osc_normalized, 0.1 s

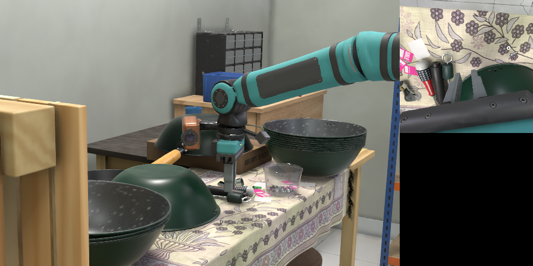R 717 406 60, 1 0 -100, -88 48 -1, 21. Camera -719 845 492, 95 -24 -20, -24 -97 2

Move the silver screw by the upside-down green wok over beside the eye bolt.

[-0.123, 0.060, -0.008, 0.000, 0.000, 0.000, 0.62]
